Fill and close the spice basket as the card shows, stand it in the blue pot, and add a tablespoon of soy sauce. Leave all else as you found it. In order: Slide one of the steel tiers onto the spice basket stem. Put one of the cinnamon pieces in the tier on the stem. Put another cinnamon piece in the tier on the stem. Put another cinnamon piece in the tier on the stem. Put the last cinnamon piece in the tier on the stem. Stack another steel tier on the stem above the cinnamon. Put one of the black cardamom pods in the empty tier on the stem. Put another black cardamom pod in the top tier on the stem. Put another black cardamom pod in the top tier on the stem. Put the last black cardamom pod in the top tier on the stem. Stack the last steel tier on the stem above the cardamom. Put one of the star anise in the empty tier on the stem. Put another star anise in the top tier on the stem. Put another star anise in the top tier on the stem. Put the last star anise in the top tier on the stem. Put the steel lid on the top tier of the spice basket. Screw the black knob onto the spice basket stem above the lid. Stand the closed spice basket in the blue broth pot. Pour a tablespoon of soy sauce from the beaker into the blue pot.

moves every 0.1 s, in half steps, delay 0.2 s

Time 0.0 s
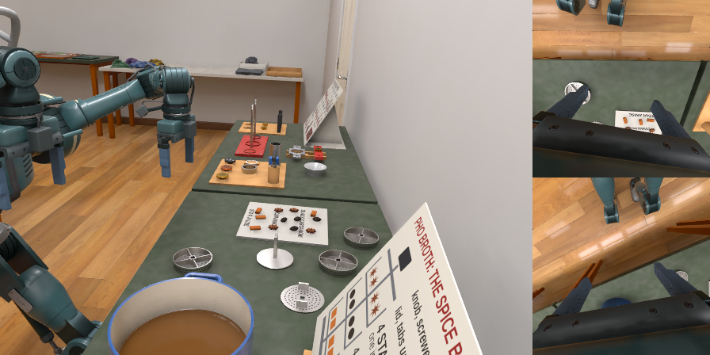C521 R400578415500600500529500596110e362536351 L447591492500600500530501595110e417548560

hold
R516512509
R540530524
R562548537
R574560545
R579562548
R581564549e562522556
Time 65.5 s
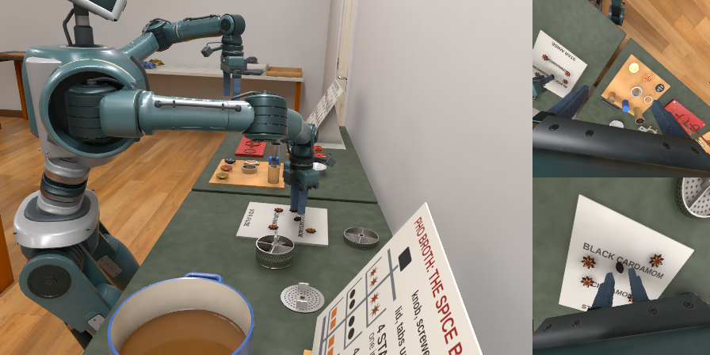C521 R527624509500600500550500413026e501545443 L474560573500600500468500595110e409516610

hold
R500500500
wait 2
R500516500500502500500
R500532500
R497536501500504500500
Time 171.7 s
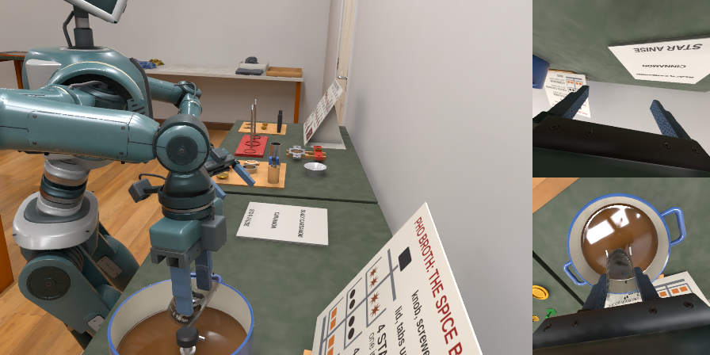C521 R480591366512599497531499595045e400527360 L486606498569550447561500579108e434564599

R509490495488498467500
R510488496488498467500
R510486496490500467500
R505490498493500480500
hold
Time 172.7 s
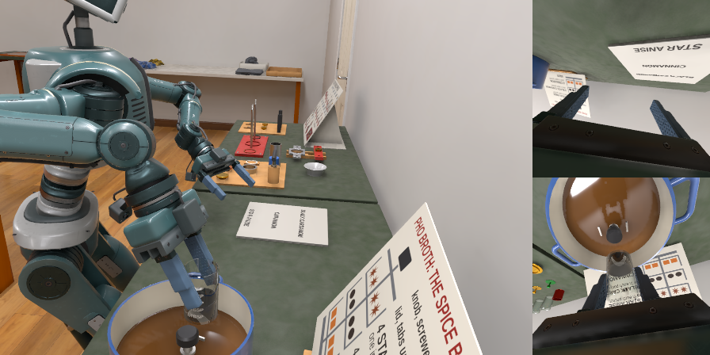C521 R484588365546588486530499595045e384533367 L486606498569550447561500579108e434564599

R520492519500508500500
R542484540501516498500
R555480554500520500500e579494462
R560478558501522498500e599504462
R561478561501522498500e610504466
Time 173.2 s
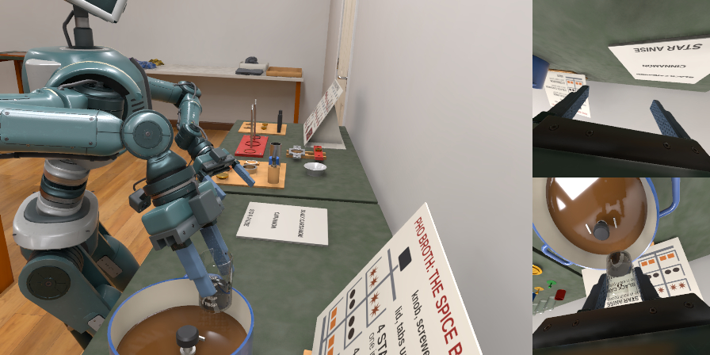C521 R491585372544588482539499592045e395532362 L486606498569550447561500579108e434564599

R561478561501522498500e618510472
R559478560501522498500
R560478558501524498500
R560484558500524500500
R564490560500522500500
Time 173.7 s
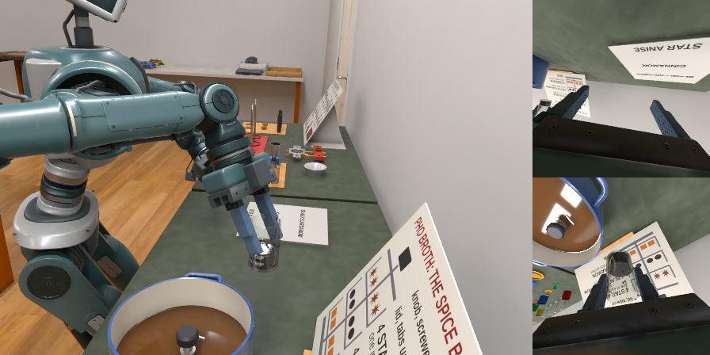C521 R507579387539588473558499582045e427535355 L486606498569550447561500579108e434564599

R565498558501520498500
R566506554501520498500
R568514550500520500500
R567522548500520500500
R566528545500520500500
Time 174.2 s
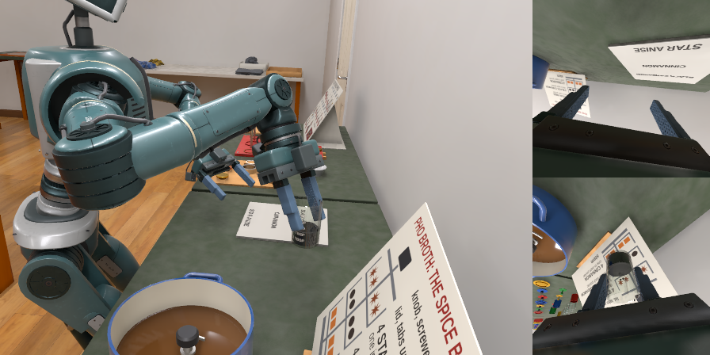C521 R524579402533588466573500569045e460545363 L486606498569550447561500579108e434564599

R567534542500518500500
R567540537498518499500
R564546534499520497500
R559550530501522498500
R557554524501524498500
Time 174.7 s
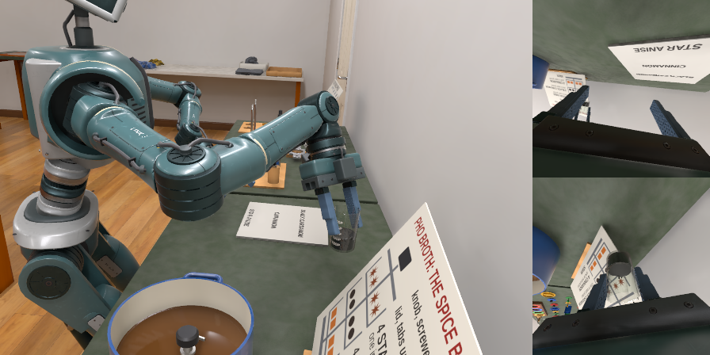C521 R542589413526588460584500554045e480554379 L486606498569550447561500579108e434564599

R556560522500524500500
R555564519500524500500
R554564516499526497500
R550566515499524497500
R540572513500520500500
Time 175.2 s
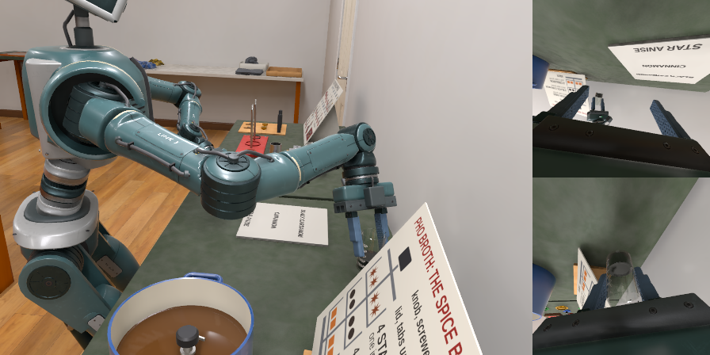C521 R558605419515588455595500532045e491561397 L486606498569550447561500579108e434564599

R529574508500514500500
R516562503
R506544501501502498500
R500532500
R500528500
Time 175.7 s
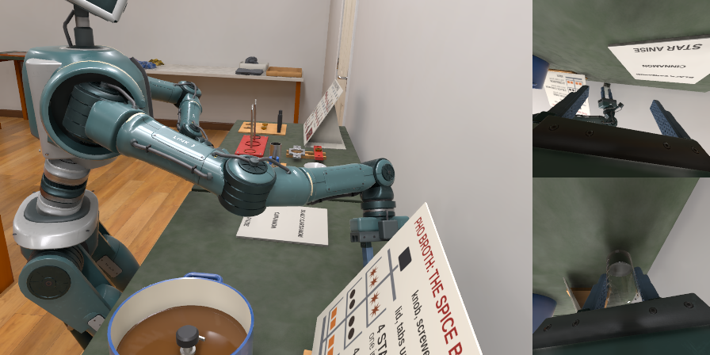C521 R565621421510588453598500521045e494567409 L486606498569550447561500579108e434564599

R501516498
hold
hold
hold
hold
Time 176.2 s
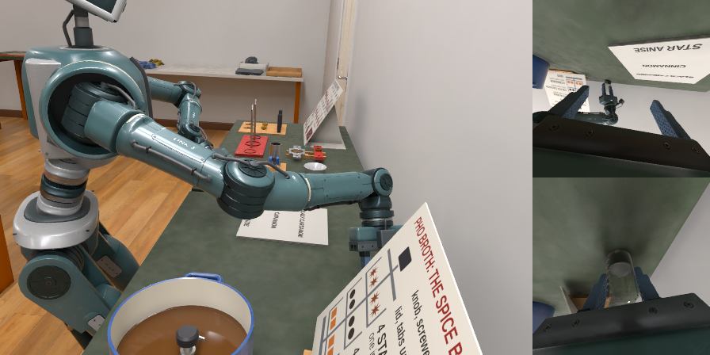C521 R565624421511588453598499521045e494568409 L486606498569550447561500579108e434564599

R501504498500500500527
hold
hold
hold
hold
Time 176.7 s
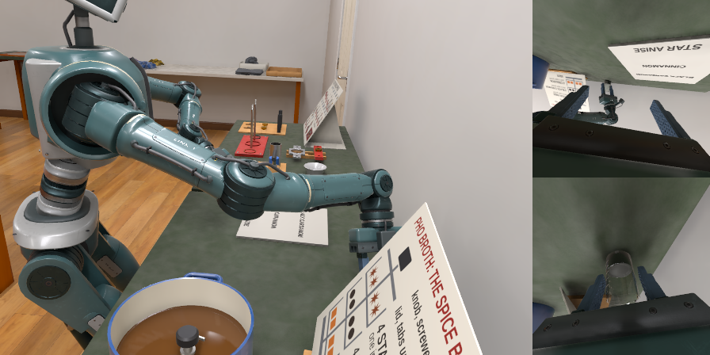C521 R565625421511588453598499521066e494568409 L486606498569550447561500579108e434564599

hold
R500482500
R500450500
R498422499502498501538
R492404499502492501500
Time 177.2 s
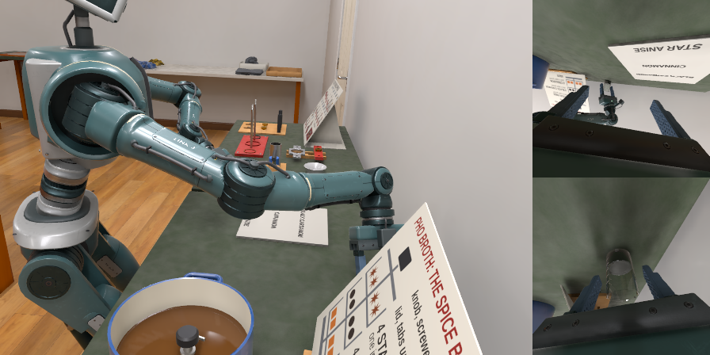C521 R565620421511588453598499521072e494566408 L486606498569550447561500579108e434564599

R481402494506478502500
R459412489509458504500
R444426483513442505500
R436436482512436507500
R434446483511436509500
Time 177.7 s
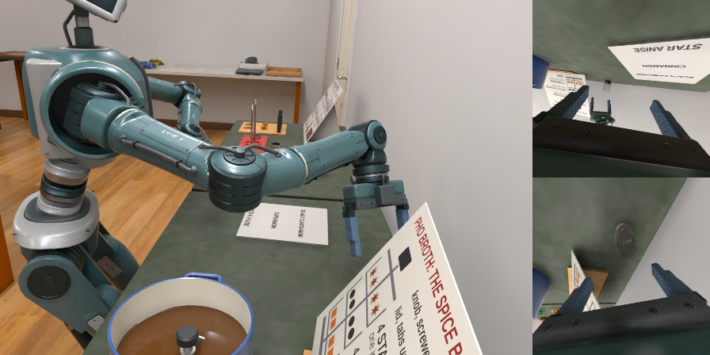C521 R556597419521591463588499548110e488557390 L486606498569550447561500579108e434564599

R432456482510434513500
R437466484510442513500
R451474488507454509500
R470486494504470506500
R486496496
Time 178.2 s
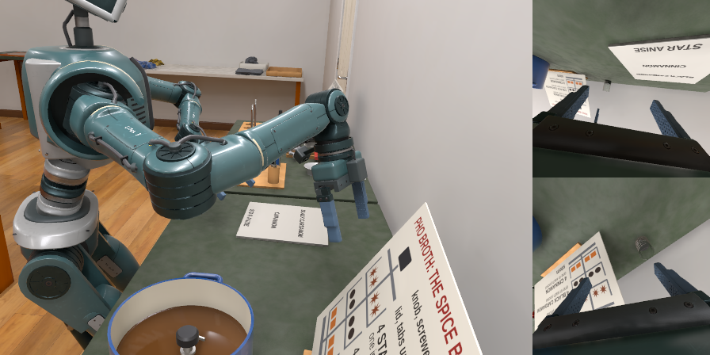C521 R539585414527595484550500587110e472550372 L486606498569550447561500579108e433564599

R498500499501498503500
hold
hold
hold
hold
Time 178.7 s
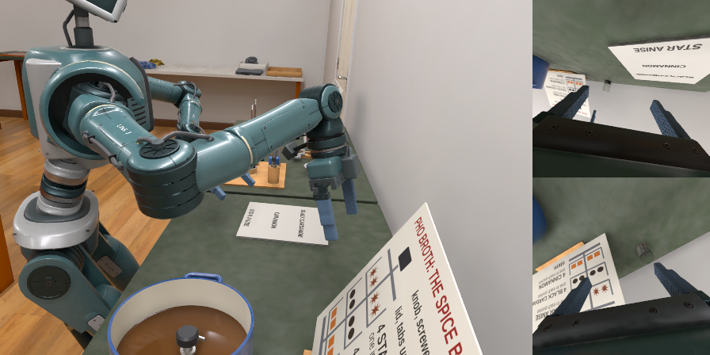C521 R538585414527595487545500589110e471549370 L486606498569550447561500579108e434564599

hold
hold
hold
hold
hold
